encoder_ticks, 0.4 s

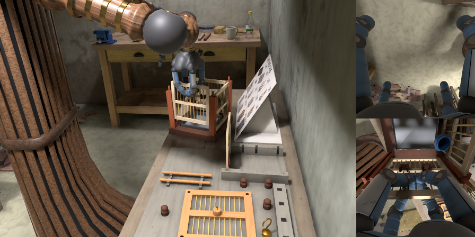R joints 22 71 -102 110 68 -87 162, 517 51 208, 0 -2 -100, 33 -94 2, 0, tips 0 -9 173, 9 1 174, 3 6 173, -6 -2 173. L joints 42 57 70 53 -52 -84 41, 366 939 105, 0 0 -100, 67 -74 0, 195, tips 0 110 179, 110 0 179, 0 -110 179, -110 0 179. Torso joints 493. Camera 583 -1123 673, -9 89 -44, 100 7 -7
2296,2853,890,3304,2818,1057,3891,0,0,-9,173,9,1,174,3,6,173,-6,-2,173,2530,2694,2840,2648,1458,1091,2517,195,0,110,179,110,0,179,0,-110,179,-110,0,179,493

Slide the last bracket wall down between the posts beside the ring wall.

2283,2850,889,3287,2816,1062,3875,0,0,13,157,-25,0,144,0,-26,146,25,0,146,2531,2695,2839,2644,1457,1092,2518,195,0,110,179,110,0,179,0,-110,179,-110,0,179,492
